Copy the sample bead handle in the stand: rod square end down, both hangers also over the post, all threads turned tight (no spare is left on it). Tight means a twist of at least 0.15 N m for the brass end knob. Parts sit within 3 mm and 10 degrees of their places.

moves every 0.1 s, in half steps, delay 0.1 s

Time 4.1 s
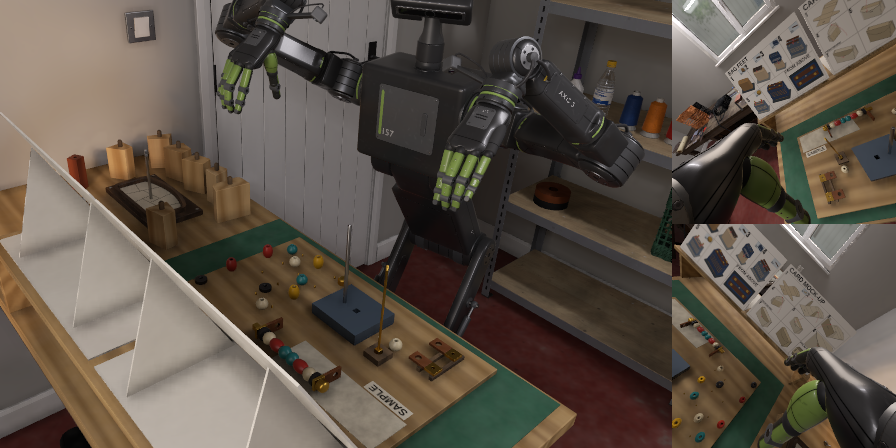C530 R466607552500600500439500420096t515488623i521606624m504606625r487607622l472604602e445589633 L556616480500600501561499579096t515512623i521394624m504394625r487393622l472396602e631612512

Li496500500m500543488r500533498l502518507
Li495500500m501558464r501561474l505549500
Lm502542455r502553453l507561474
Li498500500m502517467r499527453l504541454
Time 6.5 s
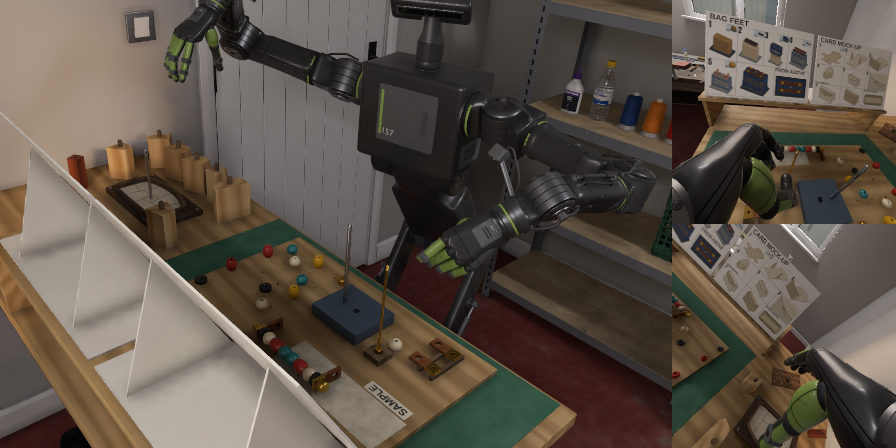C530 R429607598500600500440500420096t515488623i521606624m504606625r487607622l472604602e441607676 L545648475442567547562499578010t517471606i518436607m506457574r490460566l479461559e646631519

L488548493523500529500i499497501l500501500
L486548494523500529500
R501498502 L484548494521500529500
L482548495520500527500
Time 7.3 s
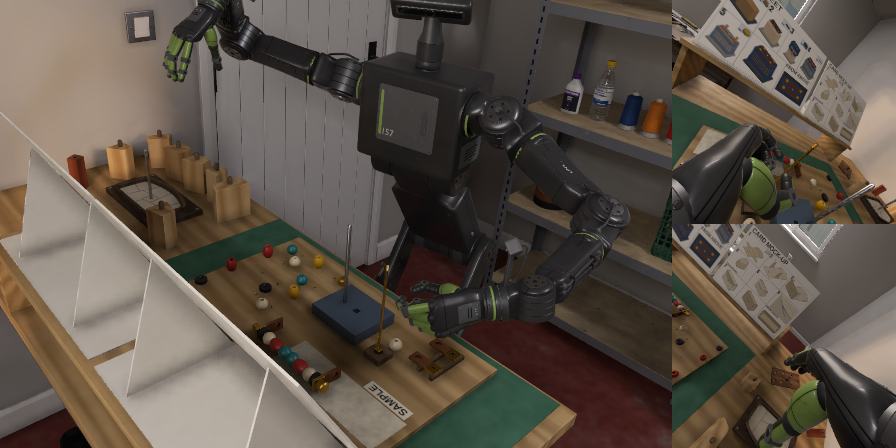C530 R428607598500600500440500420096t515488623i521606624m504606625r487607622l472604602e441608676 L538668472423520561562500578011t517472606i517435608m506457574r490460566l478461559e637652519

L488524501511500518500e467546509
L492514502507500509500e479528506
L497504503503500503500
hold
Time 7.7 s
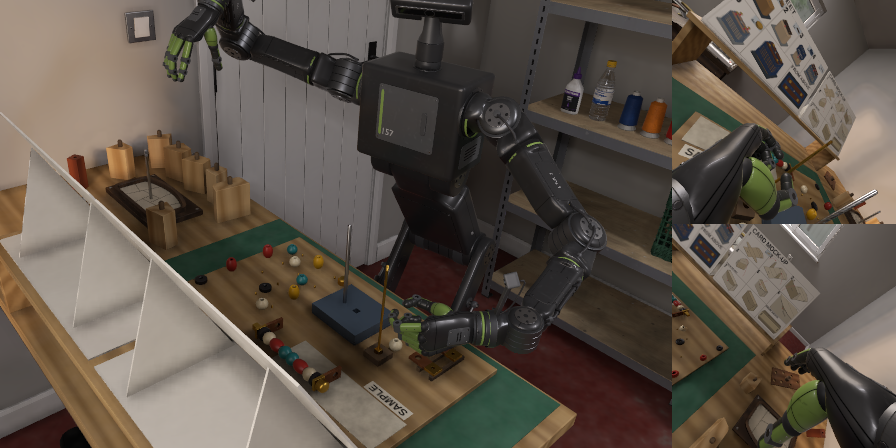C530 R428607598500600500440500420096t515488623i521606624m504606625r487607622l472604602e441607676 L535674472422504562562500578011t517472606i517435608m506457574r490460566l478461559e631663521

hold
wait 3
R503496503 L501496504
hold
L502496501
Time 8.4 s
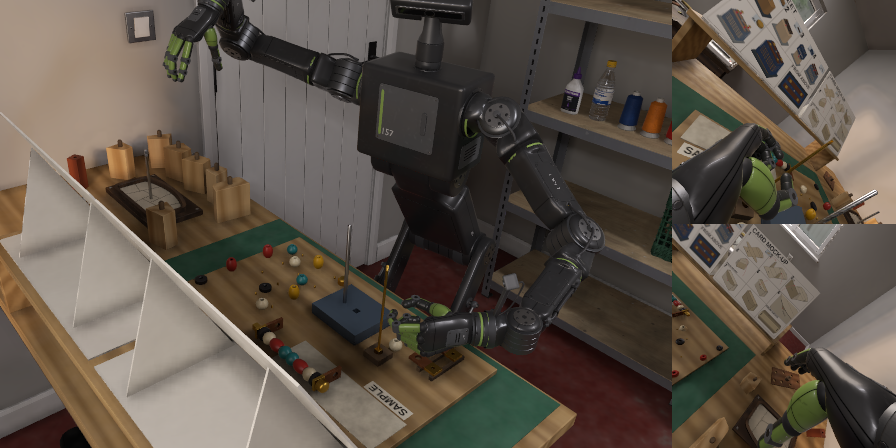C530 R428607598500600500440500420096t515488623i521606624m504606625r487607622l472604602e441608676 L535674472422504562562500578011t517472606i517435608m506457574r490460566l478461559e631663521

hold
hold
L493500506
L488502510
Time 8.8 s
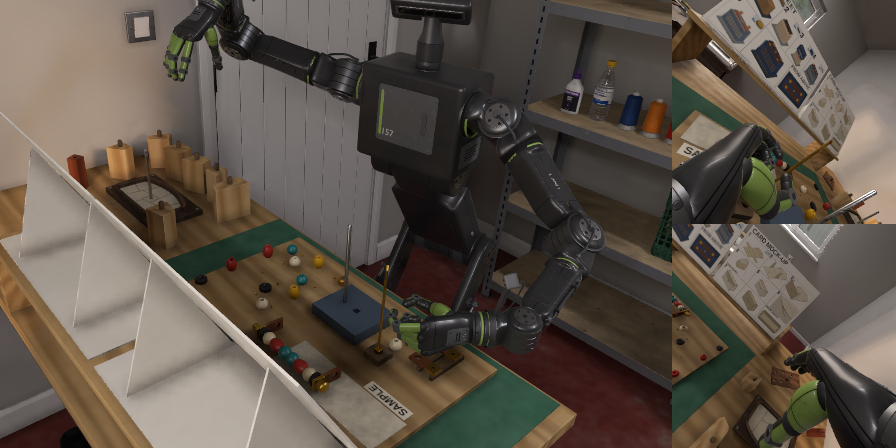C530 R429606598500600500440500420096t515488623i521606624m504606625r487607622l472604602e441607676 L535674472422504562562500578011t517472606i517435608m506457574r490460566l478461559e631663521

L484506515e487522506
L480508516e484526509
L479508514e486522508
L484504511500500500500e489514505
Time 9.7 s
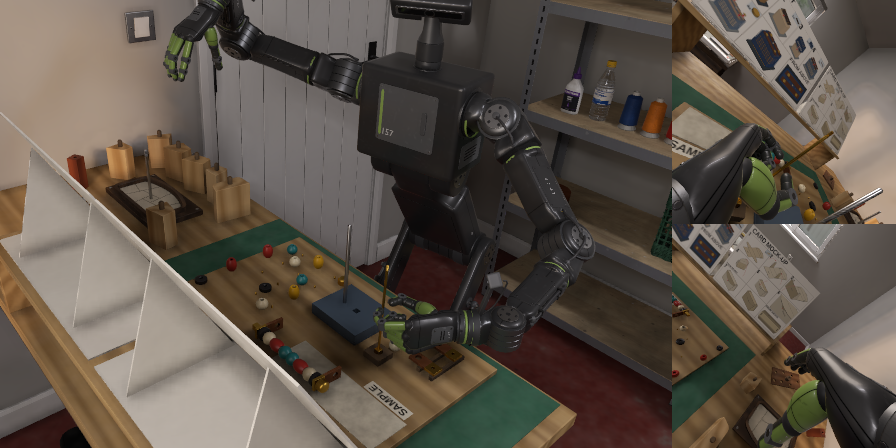C530 R429607598500600500440500420096t515488623i521606624m504606625r487607622l472604602e441607676 L529676476422503562562500578011t517472606i517435608m506457574r490460566l478461559e628668524

Lt500496500i500505500
Li500505500
Lt500499500i501505500
Lt500498500i501505500
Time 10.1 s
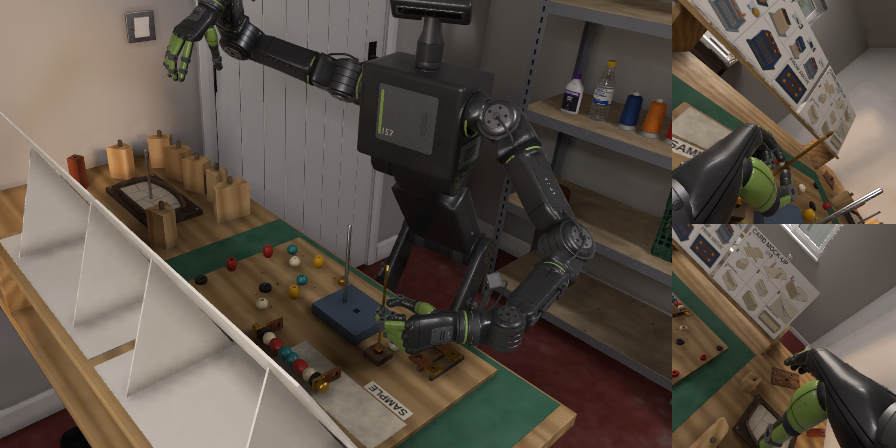C530 R428607598500600500440500420096t515488623i521606624m504606625r487607622l472604602e441607676 L529676476422504562562500578003t518467606i518440608m506457574r490460566l478461559e627668523

Lt500497500i501505500
Lt500497500i500505500
Lt500497500
Lt500497500
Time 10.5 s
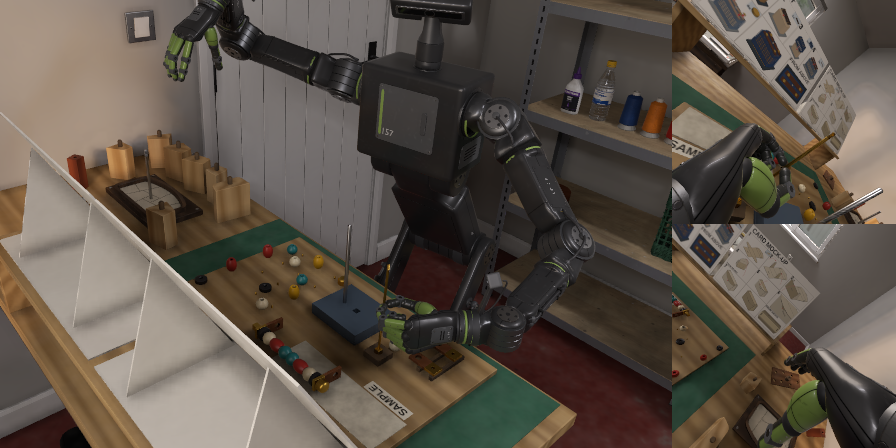C530 R429607598500600500440500420096t515488623i521606624m504606625r487607622l472604602e441607676 L529676476422504562562500578000t518464607i519447608m506457574r490460566l478461559e627668523

Lt500500499i500502499
Lt500498498i501504497m500500498r500500498l501499499
Li501505497m500500497r500500497l501500497
Lt500496498m500500497r500500497l501500497
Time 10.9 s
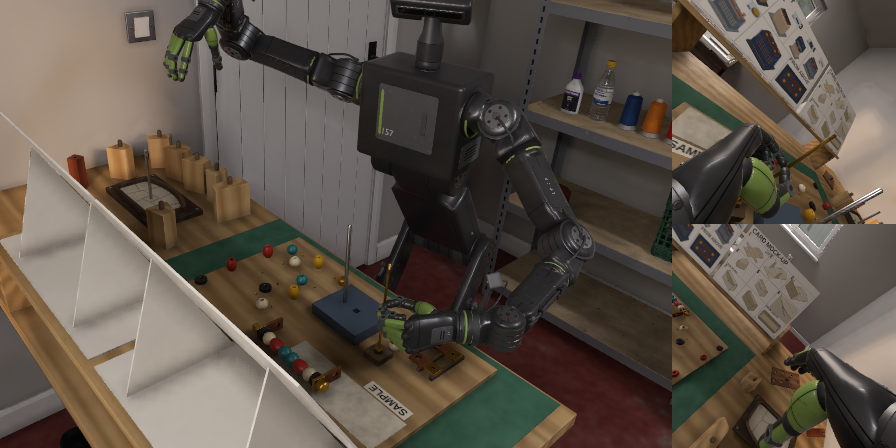C530 R429607598500600500440500420096t515488623i521606624m504606625r487607622l472604602e441607676 L529676476422504562562500578000t518464607i519448608m506457574r490460566l479461559e627668523

Lm500500497r500500497l501500497
L502494501m500500497r500500497
L502486501m500500497r500500497l500500498
L501476504m500500497r500500497l500499498e501502502
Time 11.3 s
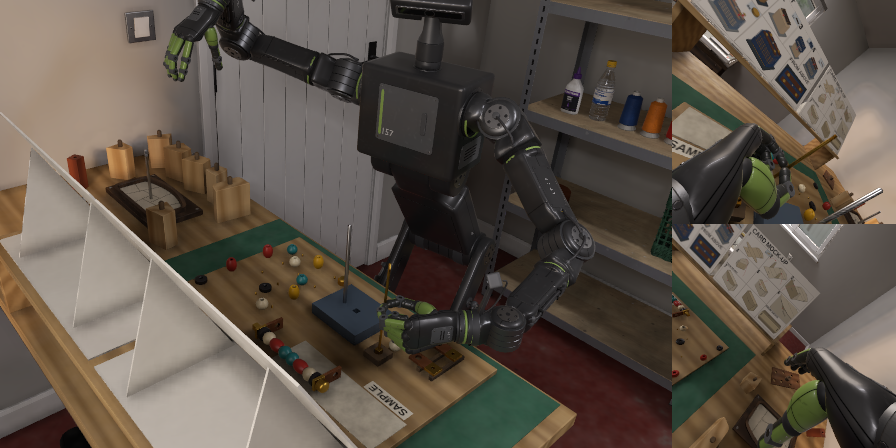C530 R428607598500600500440500420096t515488623i521606624m504606625r487607622l472604602e441607676 L529676476422504562562500578000t517464607i519448608m506457570r490460562l479461555e628668523

L501470504e499508504
L499472511m500500497r500499498l500499499e500510506
L497476518e506506507
L494480523
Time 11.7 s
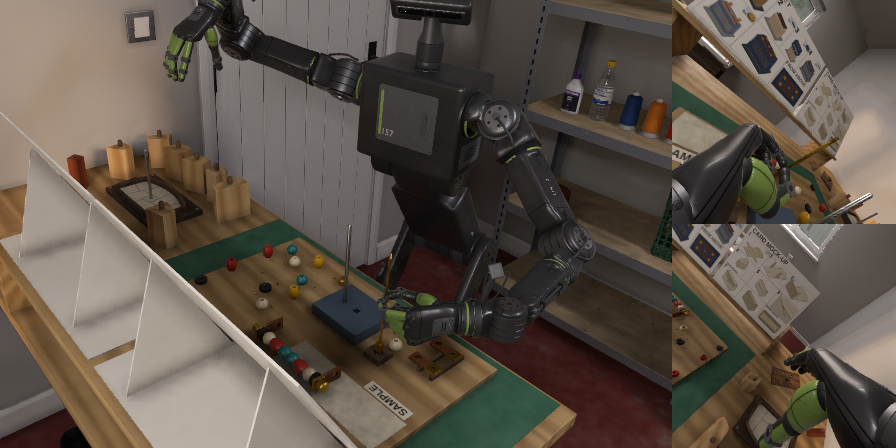C530 R429607598500600500440500420096t515488623i521606624m504606625r487607622l472604602e441608676 L529671476422504562562500578000t517464607i519448608m506457566r490460559l479460553e628669524

L493484525m500499499r500499499l500499499
L494486529
L494484529
L491486527r499499499
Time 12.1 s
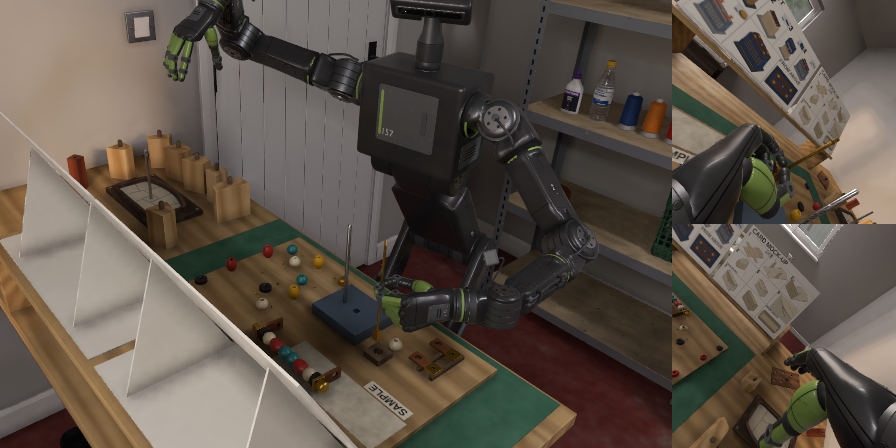C530 R428607598500600500440500420096t515488623i521606624m504606625r487607622l472604602e441608676 L527668482422503562562500578000t517464607i519449608m507456564r490459558l478459552e631669526

L491488527
L491488527
L491490527
L490496530
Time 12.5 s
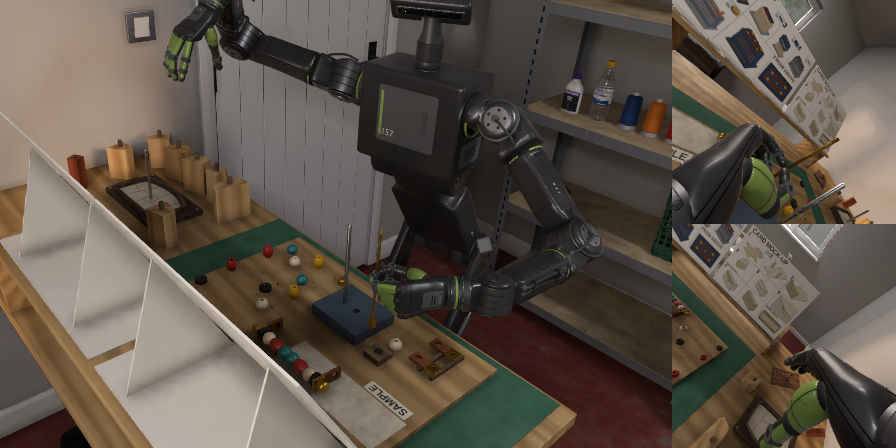C530 R428607598500600500440500420096t515488623i521606624m504606625r487607622l472604602e441608676 L525665487422503562562500578000t517464607i519449608m507456564r490458557l478459552e633669527

L490498530500502500500
L490498530
L492500529
L492502529
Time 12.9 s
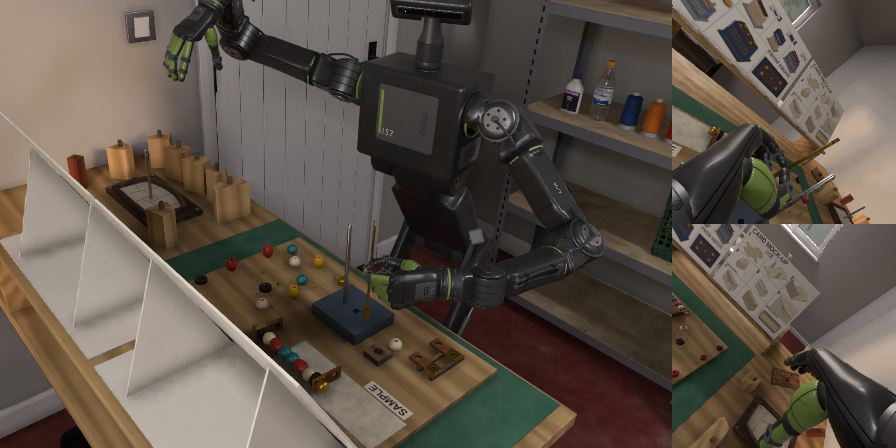C530 R428607598500600500440500420096t515488623i521606624m504606625r487607622l472604602e441608676 L522665493422503563563500578000t517464607i519449608m507456564r490458557l478459552e635669528

L491502527500502500500
L493504527
L495506524
L495506520
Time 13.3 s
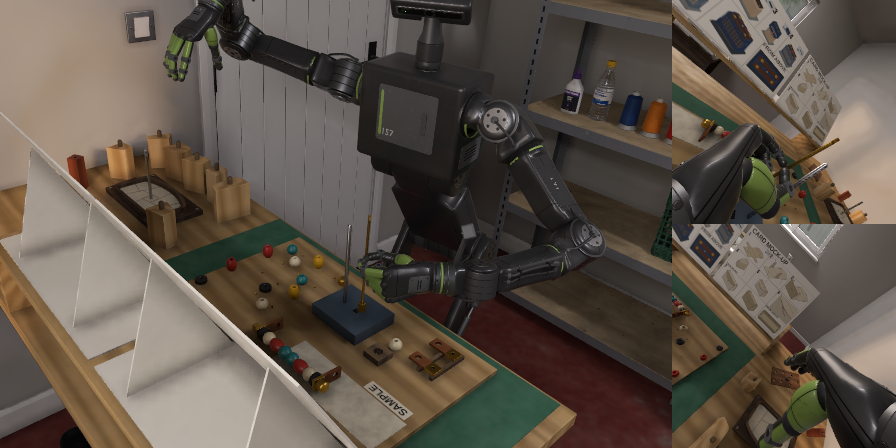C530 R428607598500600500440500420096t515488623i521606624m504606625r487607622l472604602e441608676 L520666499423504563564500577000t517464607i519449608m507456564r490458557l478459552e635670529

L496506514
L498504509
hold
hold
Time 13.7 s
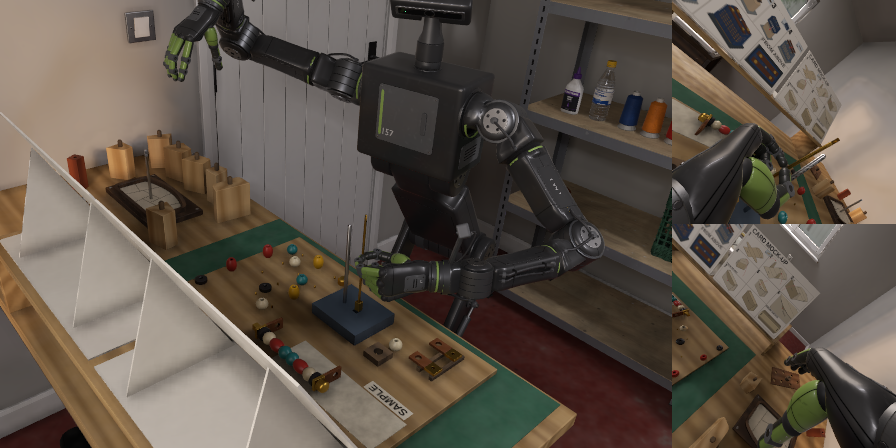C530 R428607598500600500440500420096t515488623i521606624m504606625r487607622l472604602e441608676 L519667502423503563564500577000t517464607i519449608m507456564r490458557l478459552e636671530

hold
hold
L501500502502502499500
L500500500504504501500
L500502500506508500500
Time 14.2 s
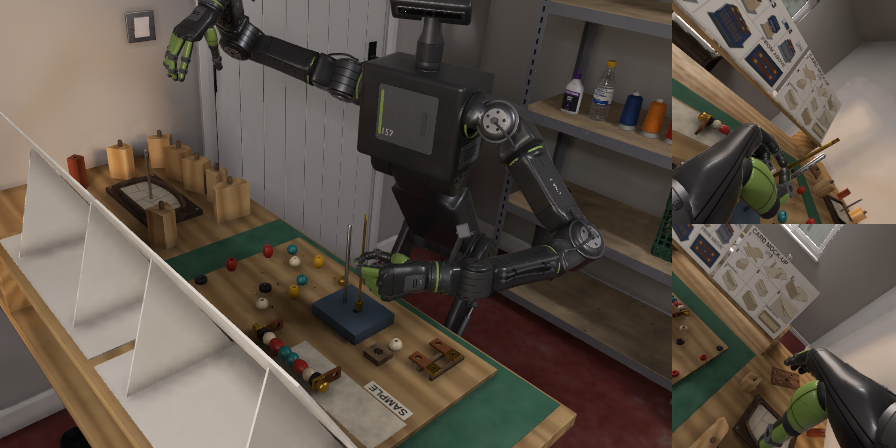C530 R428607598500600500440500420096t515488623i521606624m504606625r487607622l472604602e441608676 L519668502423503564564499577000t517464607i519449608m507456564r490458557l478459552e636671530

L500502500506510500500t501495497
L498504501506508500500
L498508501504506499500
L501510502502502499500
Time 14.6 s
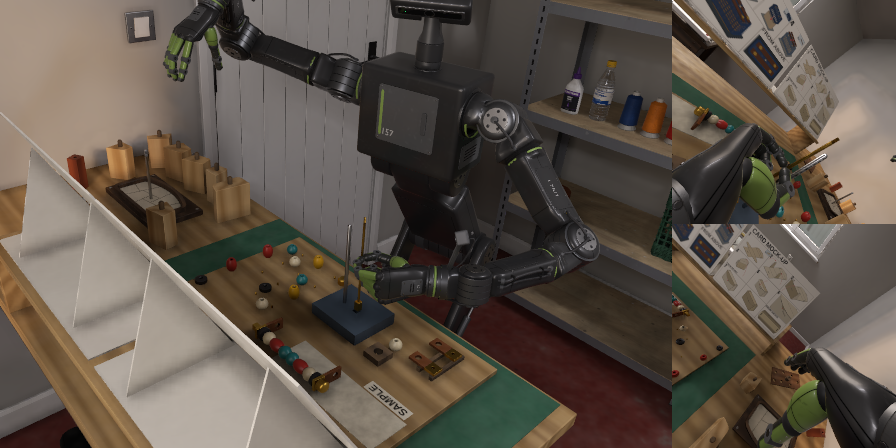C530 R428607598500600500440500420096t515488623i521606624m504606625r487607622l472604602e441608676 L519669502427500568568496573000t517464606i519448608m507456564r490458557l478459552e633672529

L502510501
L502506501
hold
hold
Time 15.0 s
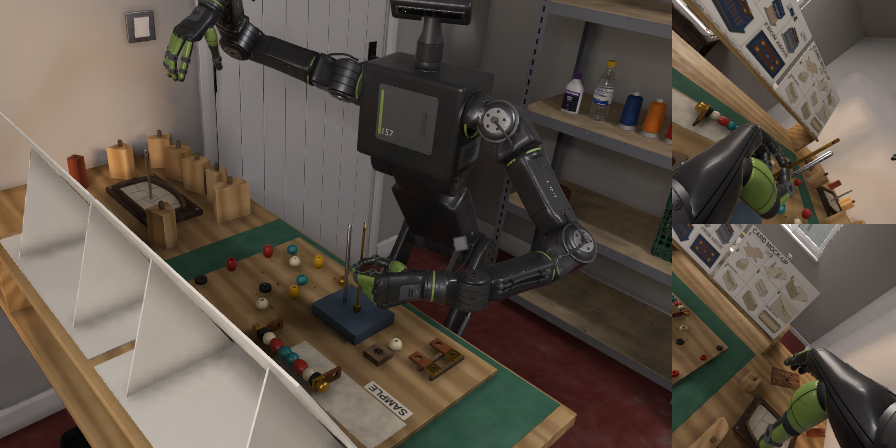C530 R428607598500600500440500420096t515488623i521606624m504606625r487607622l472604602e441608676 L519671502428499569569495572000t517464606i519448608m507456564r490458557l478459552e632673530

L502506501t501494497i501505498
L502512501t502491495i502507496
L500514500m500499499r500499499l500500499
L500512500t501494497i500506497e498502499
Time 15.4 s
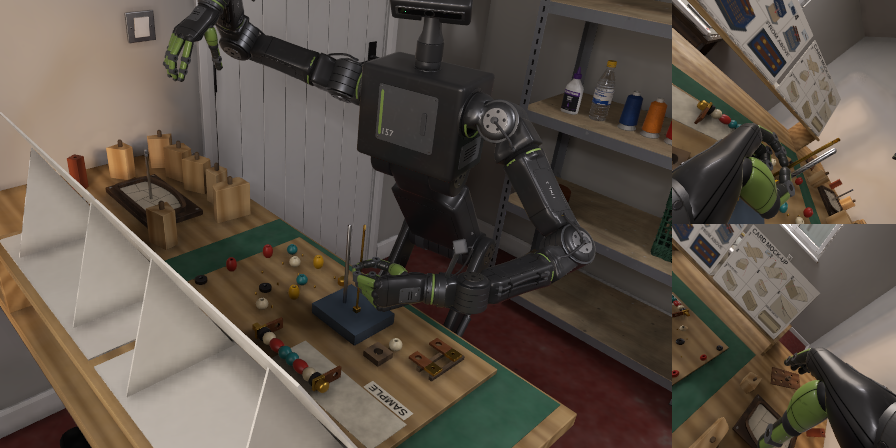C530 R428607598500600500440500420096t515488623i521606624m504606625r487607622l472604602e441608676 L519673502428499569569495572000t518464606i522449609m507456564r490458557l478459552e632674530

Lt499498499i496502498m500501500r500500499l501500500
L502500501t499502501i496499500m500501501r500501501l500500501
Lt500504500i499496500
Lt500506502i499494500
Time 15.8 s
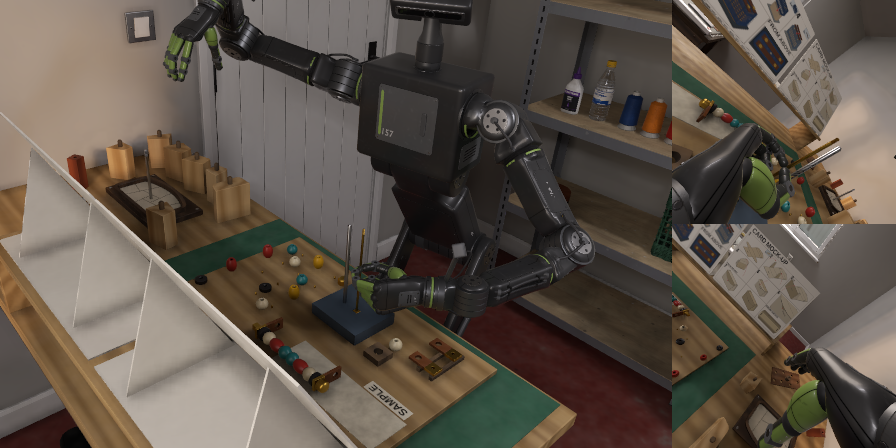C530 R428607598500600500440500420096t515488623i521606624m504606625r487607622l472604602e441608676 L519674502428499569569495572000t517464606i520448609m507456564r490458557l478458552e632675530

Lt499511501i498485500m500501504r500500503l501502502
Lt500507501m500500506r500500504l500501503
Lt500503499i499492499m500500506r500501503l501501505
Lm500500505r500500502l501501504
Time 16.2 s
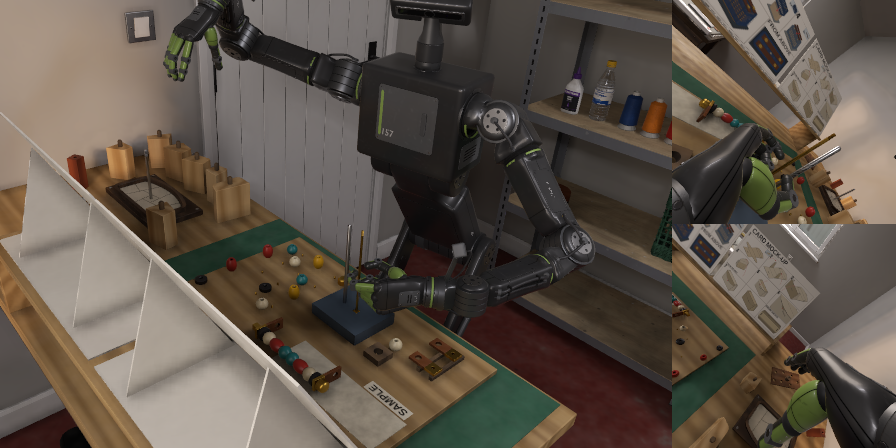C530 R428607598500600500440500420096t515488623i521606624m504606625r487607622l472604602e441608676 L519674502428499569569495572013t517474607i518434608m507456569r490459561l478460555e632675530

Lm500500504r500500502
L502498499t499505500i499495500r500500502l500500502
L509500495497500497500r500500502l500500502
L518500489491502492500r500500502
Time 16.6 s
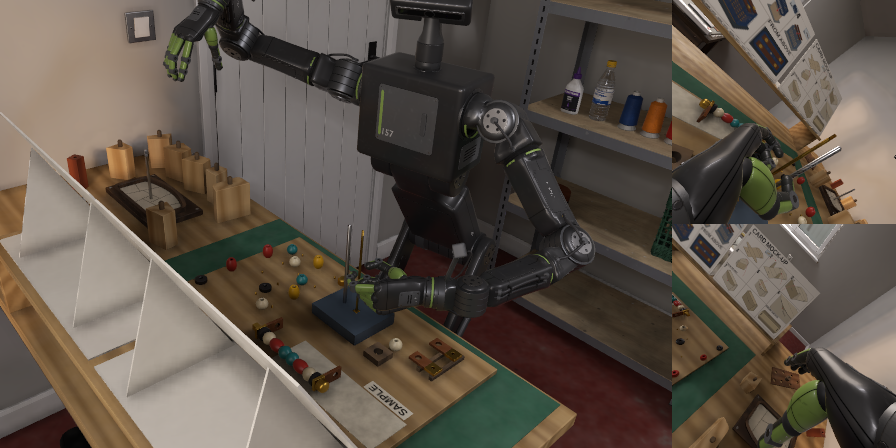C530 R428607598500600500440500420096t515488623i521606624m504606625r487607622l472604602e441608676 L519674502428500569569495572017t517476607i517430608m507456574r490459563l478461559e632674530

L531504479486502487500r500500502
L544510471480502483500
L551512467475502478500r500501501
L556510469472504477500
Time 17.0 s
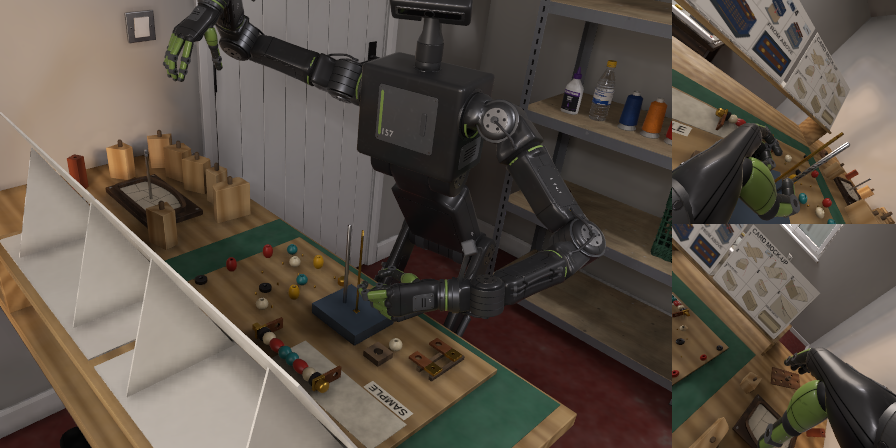C530 R428607598500600500440500420096t515488623i521606624m504606625r487607622l472604602e441608676 L526677497429516569569496572021t516478607i517428608m507456574r490459565l478461560e635669528

L561508472472504477500
L561506474472504477500
L559508475472502477500e532450495
L557514475474502476500
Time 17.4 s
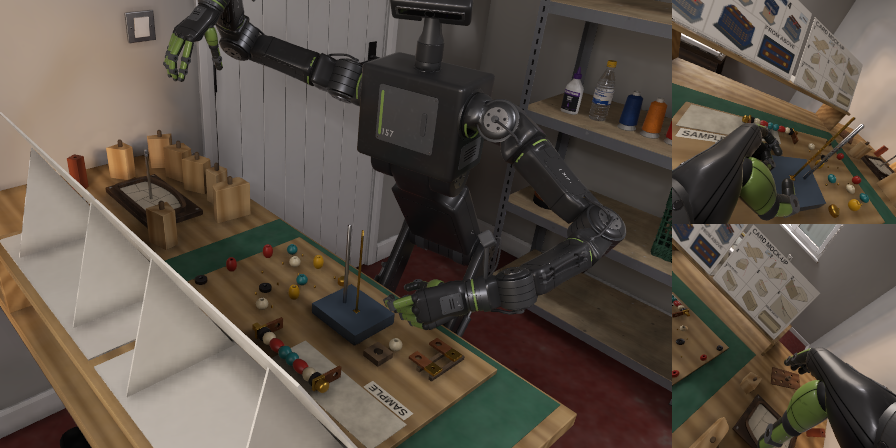C530 R429606598500600500440500420096t515488623i521606624m504606625r487607622l472604602e441608676 L539680490436541565571498570021t516478607i517428608m507456574r490460566l478461560e642660526

L555518476474504476500
L553522474472504477500
L552524472472502475500
L550526471472502475500
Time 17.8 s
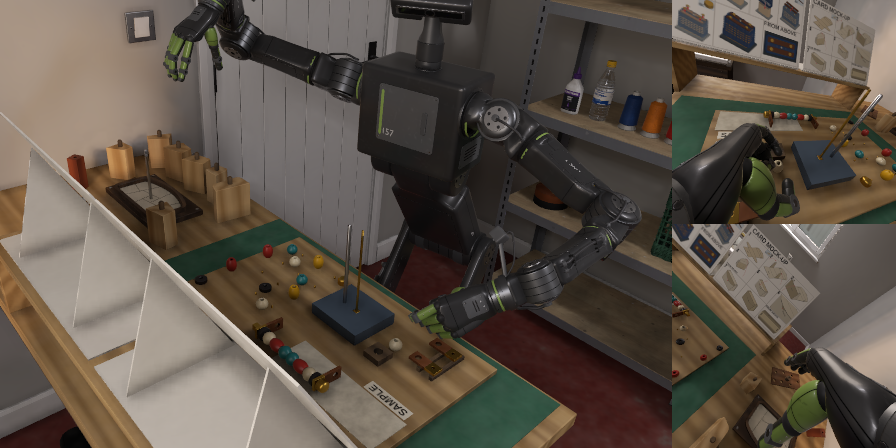C530 R429607598500600500440500420096t515488623i521606624m504606625r487607622l472604602e441607676 L551685484447564556572500569021t516478607i517428608m507456574r490460566l478461560e647652526

L548526472472504477500
L547528474474504476500
L543530475475502478500
L538528479476502480500
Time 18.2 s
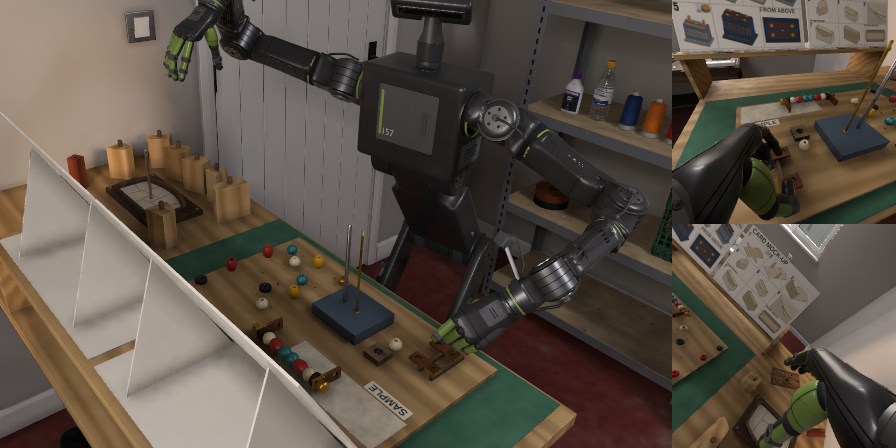C530 R429607598500600500440500420096t515488623i521606624m504606625r487607622l472604602e441607676 L562692477461582543574500567021t516478607i517428608m507456574r490460566l478461560e650647526

L527524486483502484500
L517516493488502489500
L506508498
hold
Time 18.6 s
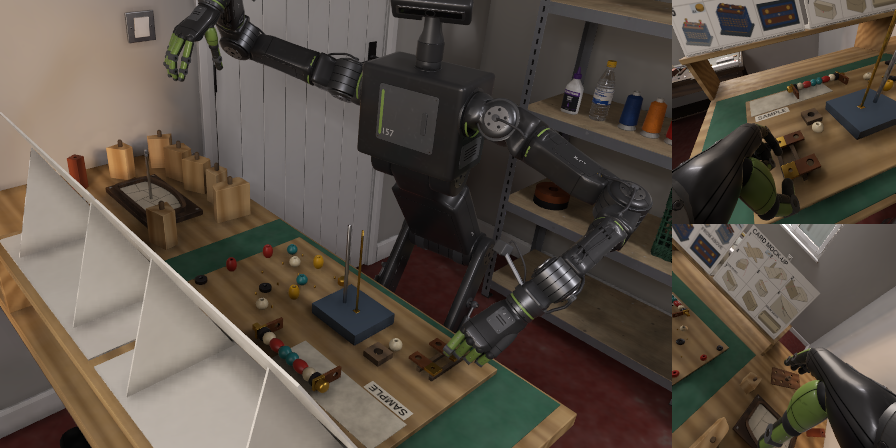C530 R429606598500600500440500420096t515488623i521606624m504606625r487607622l472604602e441607676 L567698474471590533575500566021t516478607i517428608m507456574r490460566l478461560e652645527

hold
hold
L497504505
L493512510
L487520514
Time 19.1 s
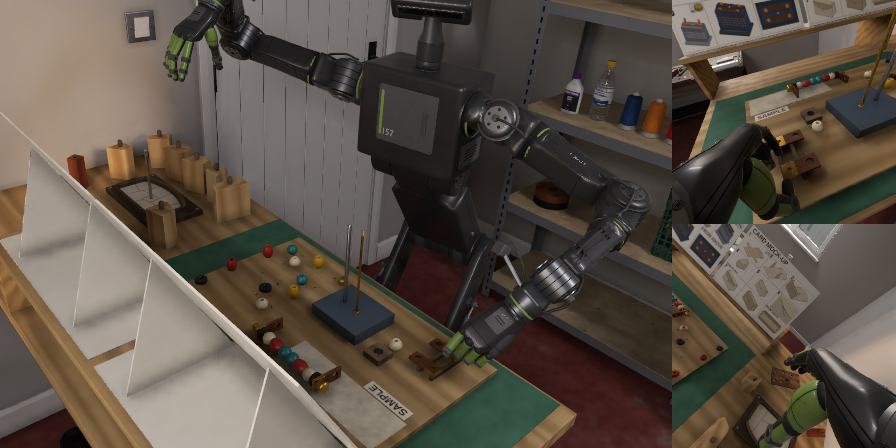C530 R429606598500600500440500420096t515488623i521606624m504606625r487607622l472604602e441607676 L567699474471590533575500566021t516478607i517428608m507456574r490460566l478461560e652646527

L487522514498502501500
L493520510
L498518507
L501510502
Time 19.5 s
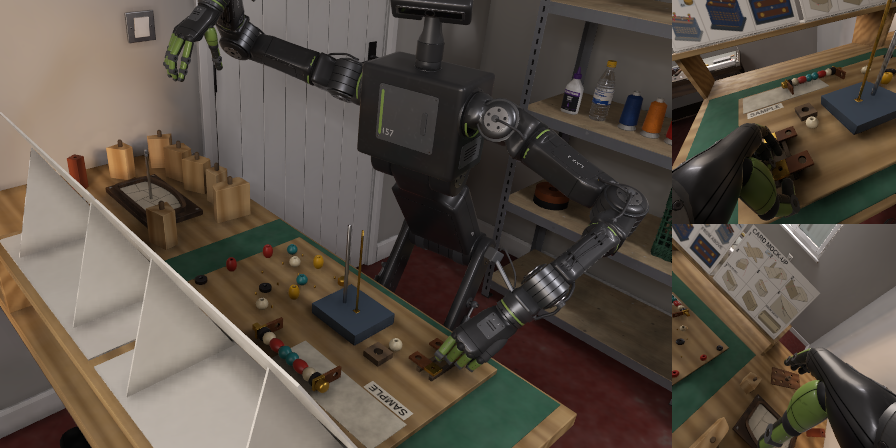C530 R429607598500600500440500420096t515488623i521606624m504606625r487607622l472604602e441607676 L564703476471590533575501566021t516478607i517428608m507456574r490460566l478461560e651648527

L501502502
hold
Lt501495500i500505500
hold
Li501505500
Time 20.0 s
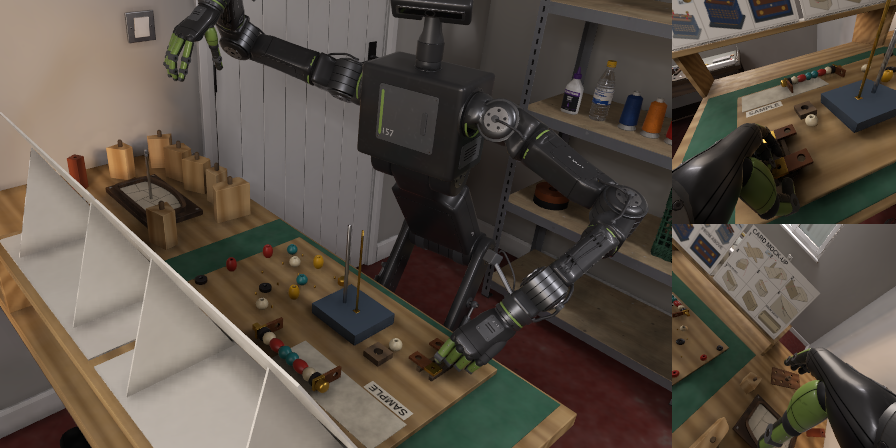C530 R429606598500600500440500420096t515488623i521606624m504606625r487607622l472604602e441607676 L564705477471590533575501566017t517476607i517431608m507456574r490460566l478461560e651649527

Li501505500
Lt500499500i501505500
Lt500498500i500505500
Lt500501499i500501499
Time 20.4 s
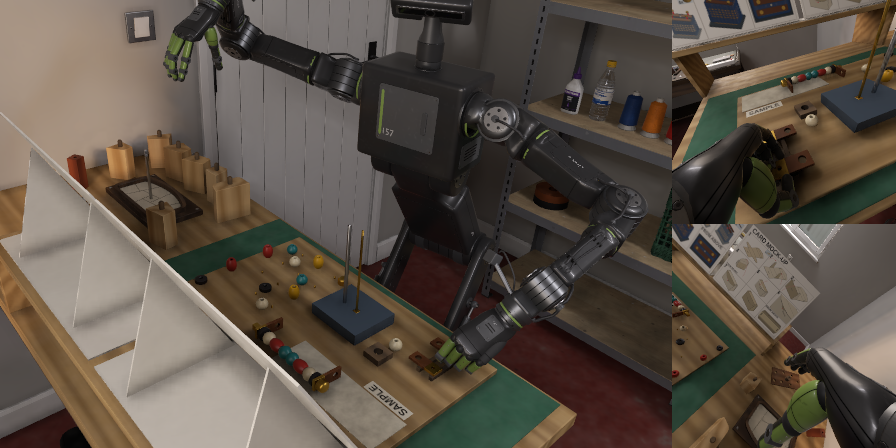C530 R429607598500600500440500420096t515488623i521606624m504606625r487607622l472604602e441607676 L564705477471590533575501566012t517473607i518436608m507456574r490460566l478461560e651649527

Lt500498498i500503498m500500499r500500499l501500499
Lt500494497i501505497m500500497r500500497l501500497
Lt500492497i501506497
L501496502t500494498m500500497r500500497l501500497
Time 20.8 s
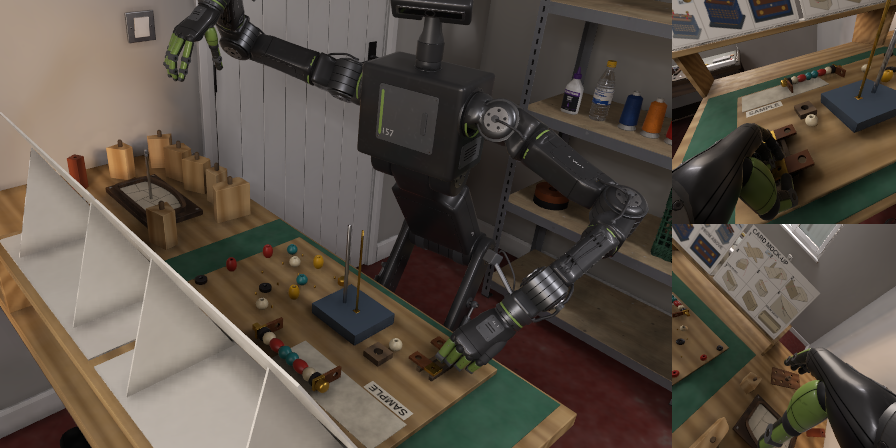C530 R429606598500600500440500420096t515488623i521606624m504606625r487607622l472604602e441607676 L564705477471590533575501566010t517472606i518437607m507456572r490460564l479461558e651649527

L499484502t501493498i502508497m500500497r500500497
L495468506m500500497l500500498
L480448518499500498500m500500497r500500497l500500498
L466432533t501493497i501509497m500500497l500500498
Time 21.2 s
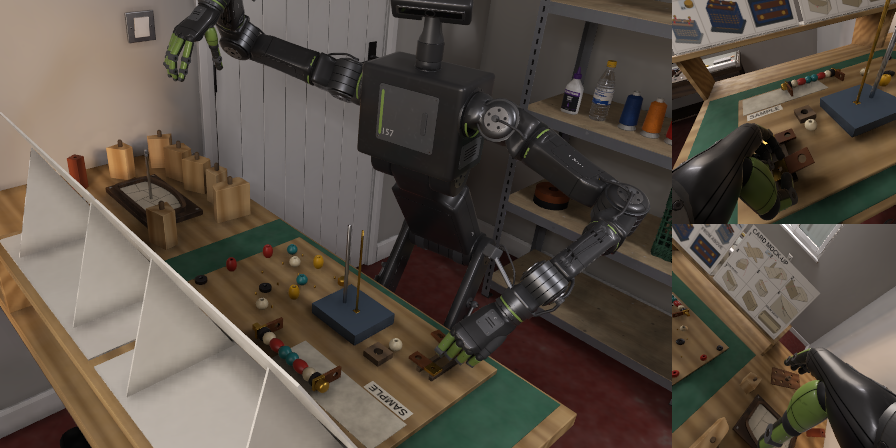C530 R429606598500600500440500420096t515488623i521606624m504606625r487607622l472604602e441607676 L563700477471590533575501566009t518471607i519438607m507456568r490460561l479461555e651647527

L458424541m500500497r500499497l500499498
L455418546500498500500
L455416546t500492495m500499497r500499498l500499498
L457414546
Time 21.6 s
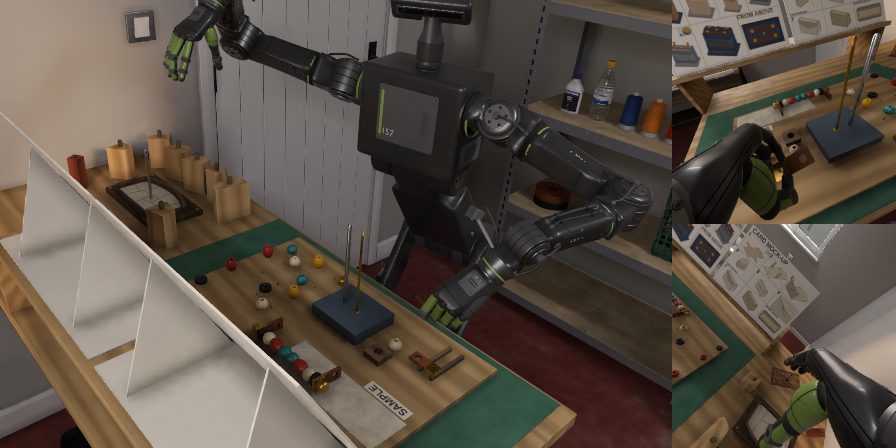C530 R429607598500600500440500420096t515488623i521606624m504606625r487607622l472604602e441607676 L554684486471590532575500566008t518471608i519439607m507456565r490459558l478460553e651643526

L458412543
L458410541r500498499l500499499e472496477
L457410539
L452414537
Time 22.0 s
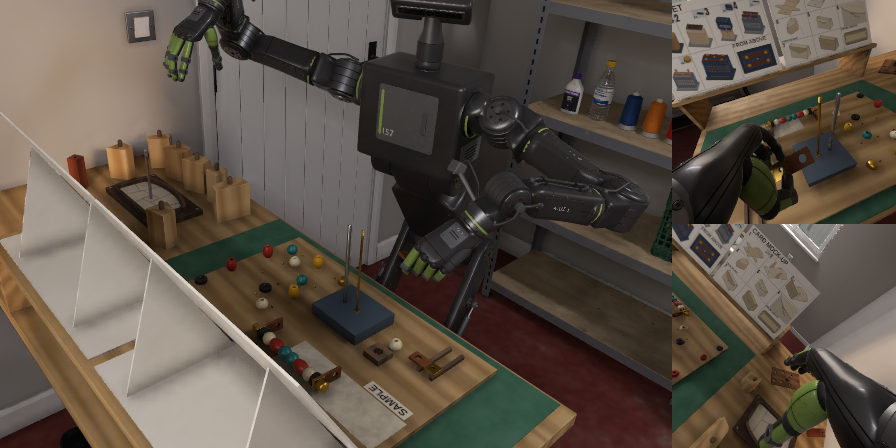C530 R429607598500600500440500420096t515488623i521606624m504606625r487607622l472604602e441607676 L544665495471590532575500566009t518471608i519439607m507455563r490458556l478459551e647642522

L440422532
L427434529
L420458525
L420480519
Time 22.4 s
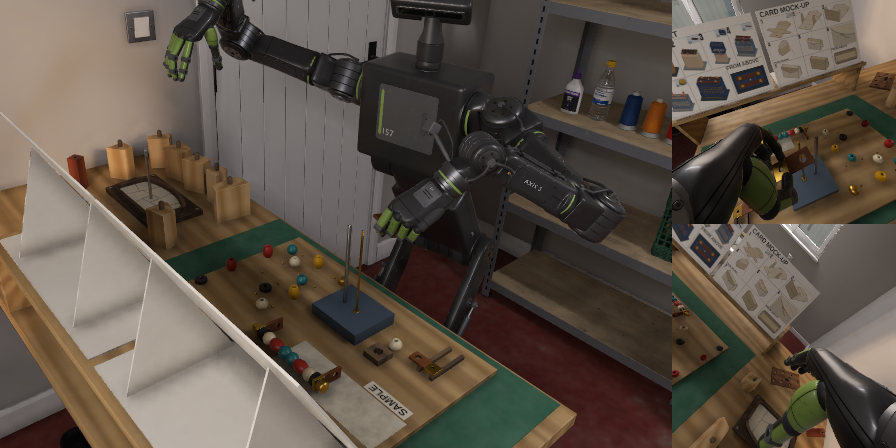C530 R429607598500600500440500420096t515488623i521606624m504606625r487607622l472604602e441607676 L530650501471590533575500566009t518471608i519439607m507455563r490457556l478458551e632643513

L439500511
L462508507
L487506504
L499500502
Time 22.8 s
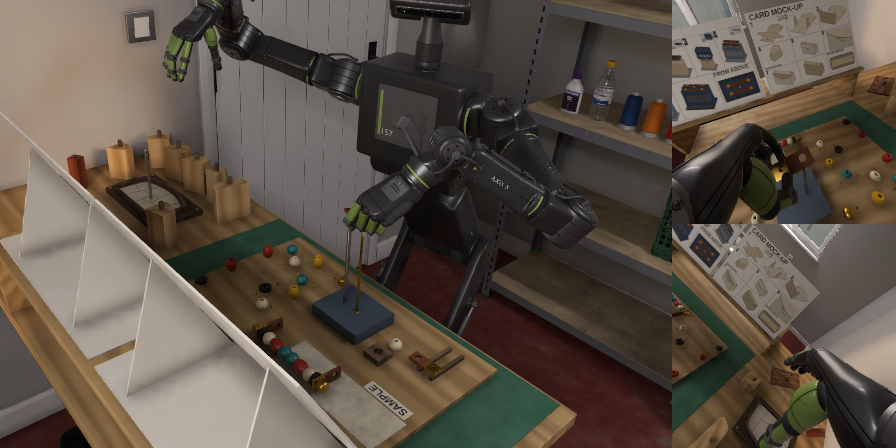C530 R428607598500600500440500420096t515488623i521606624m504606625r487607622l472604602e441608676 L518651503472590533575499566009t518471608i519439607m507455563r490457556l478458551e618645509

hold
hold
hold
hold
L502500501500498500500
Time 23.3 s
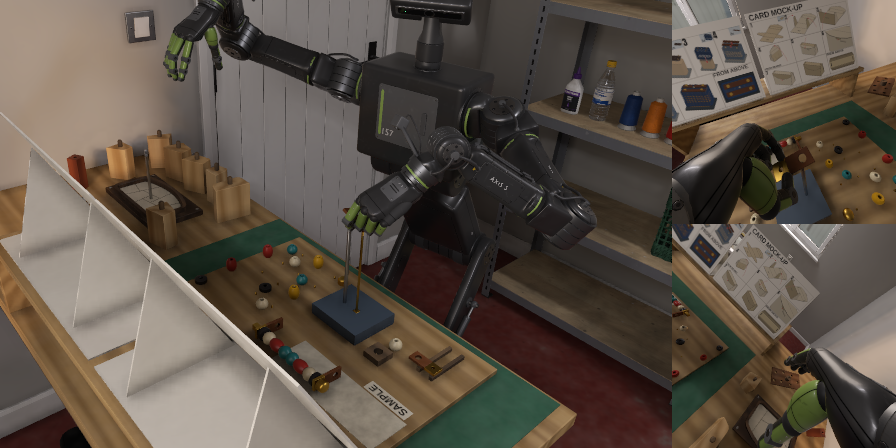C530 R428607598500600500440500420096t515488623i521606624m504606625r487607622l472604602e441608676 L518651503471590533575500566009t518471608i519439607m507455563r490457556l478458551e617645509

L504500501t500492494i500506498r499499500
hold
hold
hold
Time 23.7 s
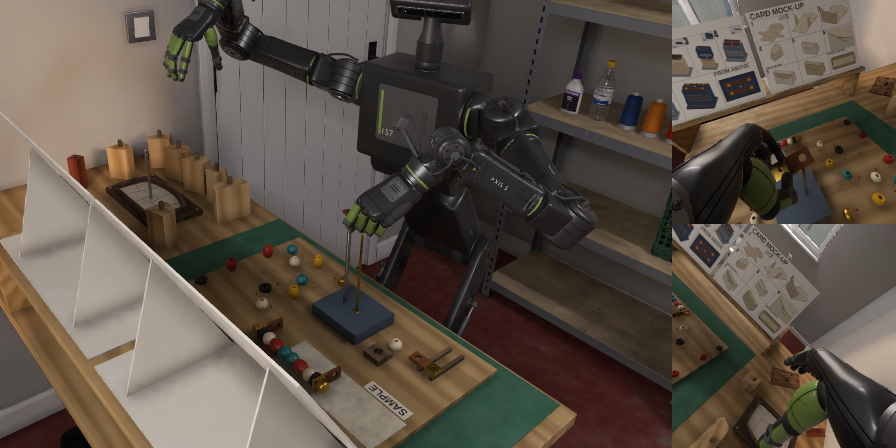C530 R428607598500600500440500420096t515488623i521606624m504606625r487607622l472604602e441608676 L518651503471590533575500567009t518471608i518438608m507455563r490457556l478458551e618645509

L502498499499502498500
L502496499500502494500
L500496500503502489500
L500498500504502486500
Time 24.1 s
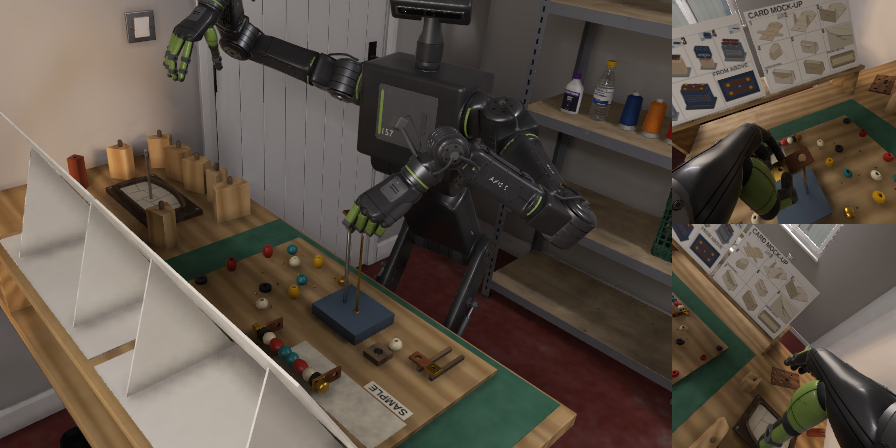C530 R428607598500600500440500420096t515488623i521606624m504606625r487607622l472604602e441608676 L519651503473591533575498566009t518470607i518438608m507455563r490457556l478458551e616645509

L500498500504502484500
L502496499504502484500
L502496499504502484500
L502498501502502485500
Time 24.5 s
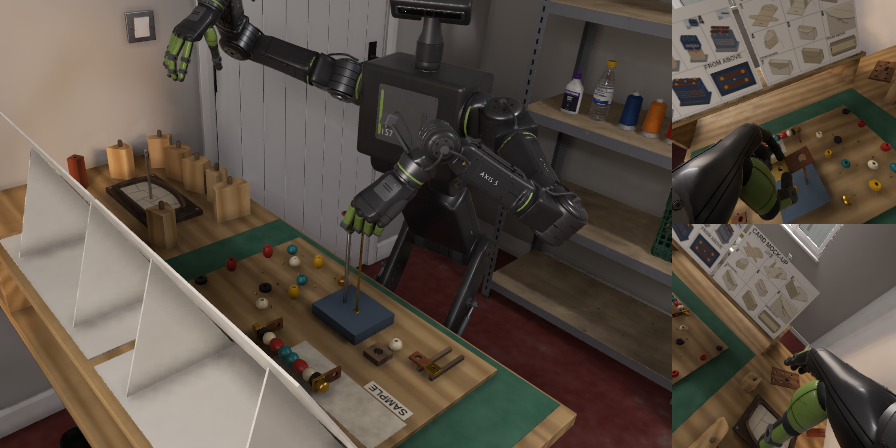C530 R428607598500600500440500420096t515488623i521606624m504606625r487607622l472604602e441608676 L519651503484592536575488565009t518470607i518438608m507455563r490457556l478458551e611642507

L502498501502502485500
L500498500504504486500
L500498500504504486500
L502500499504502484500
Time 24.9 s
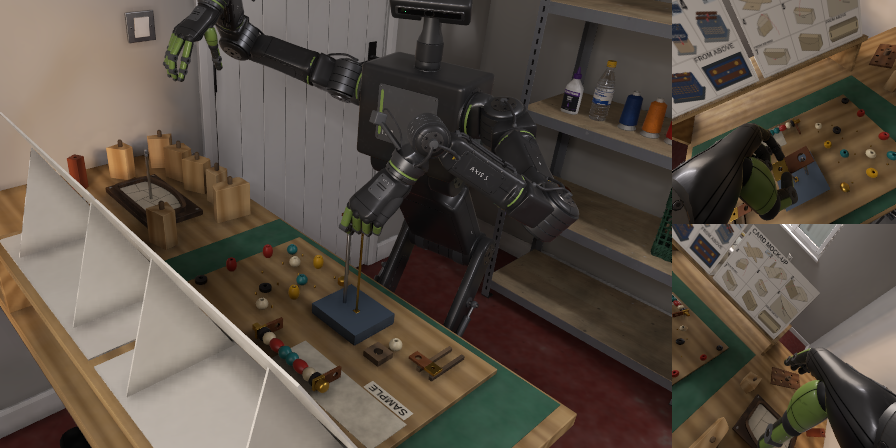C530 R428607598500600500440500420096t515488623i521606624m504606625r487607622l472604602e441608676 L519651503495592539575478563009t518470607i518438608m507455563r490457556l478458551e606639506

L502500499502502487500
L502504499502502491500
L502510501500500494500
L502516501501500498500
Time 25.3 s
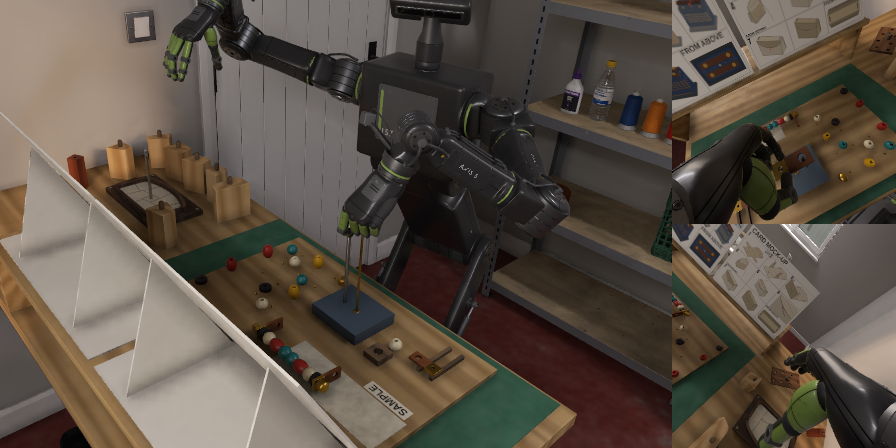C530 R428607598500600500440500420096t515488623i521606624m504606625r487607622l472604602e441608676 L519652503504591541573469561009t518470607i518438608m507455563r490457556l478458551e601637506

L502512501
hold
hold
L502506499501500502500
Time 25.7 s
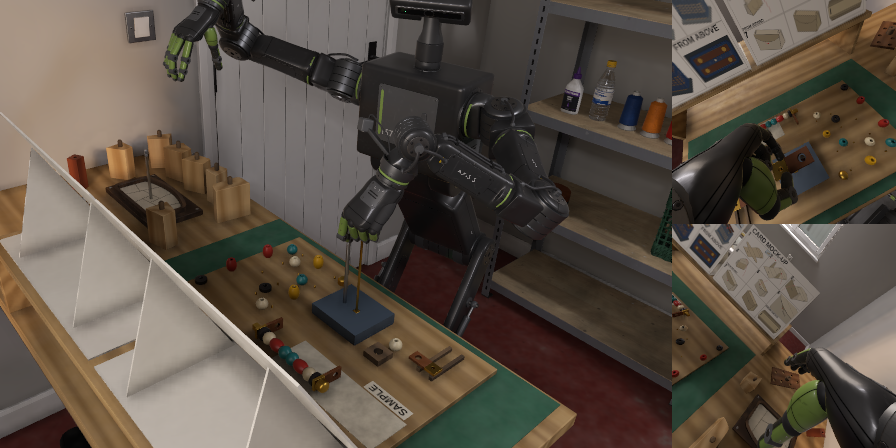C530 R428607598500600500440500420096t515488623i521606624m504606625r487607622l472604602e441608676 L519654503506591542573468560009t518470607i518438608m507455563r490457556l478458551e601638506

L502516499504500505500
L504526501506500507500
L504530501508500506500
L504532501509500508500
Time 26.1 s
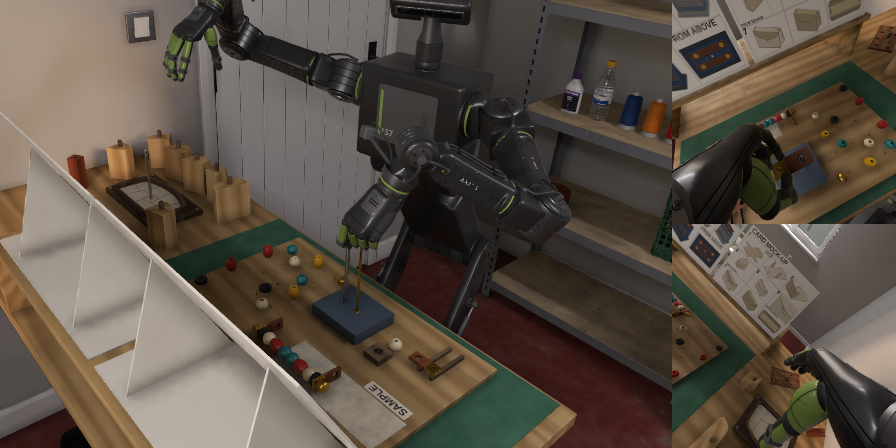C530 R428607598500600500440500420096t515488623i521606624m504606625r487607622l472604602e441608676 L519659503503590544574468559009t518470607i518438608m507455563r490457556l478458551e603641507

L502530499509500508500
L502530499506500505500
L502530499503500503500
L502532501
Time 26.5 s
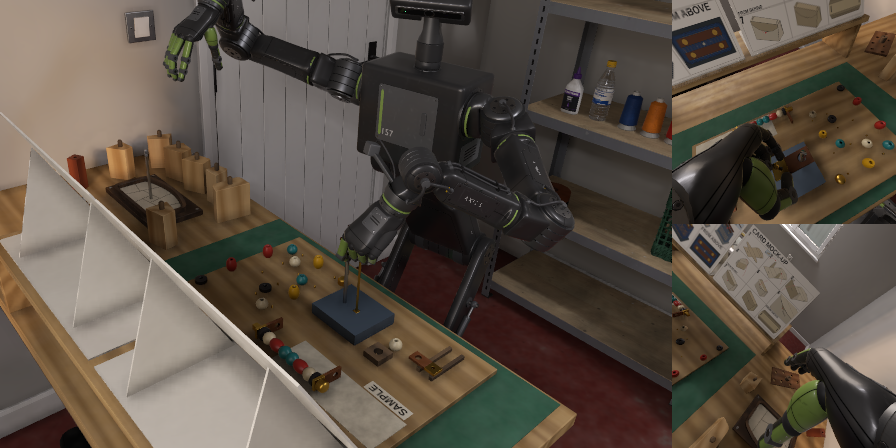C530 R428607598500600500440500420096t515488623i521606624m504606625r487607622l472604602e441608676 L519666503499587549575468558009t518470607i518438608m507455563r490457556l478458551e606646508

L502530501
L502530501
L502530501
L502530501
